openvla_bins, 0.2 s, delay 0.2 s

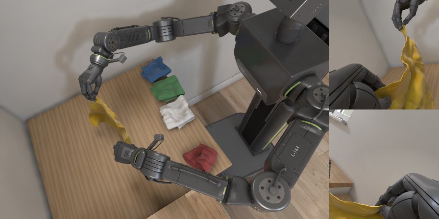R -249 -43 801, -2 87 49, -53 41 -74, 0, tips 11 44 100, 18 46 105, 2 46 105, -10 40 102, -24 41 92. L -137 131 793, -14 9 99, 95 29 11, 0, tips 13 -40 101, 17 -48 105, 4 -47 104, -10 -44 103, -24 -46 92. Base. Camera 1802, -9 -48 -87

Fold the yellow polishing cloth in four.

120 136 135 130 136 136 2 128 128 128 128 128 128 128 128 128 128 128 128 128 128 128 119 133 119 122 113 111 0 128 128 128 128 128 128 128 128 128 128 128 128 128 128 128 128 128 128
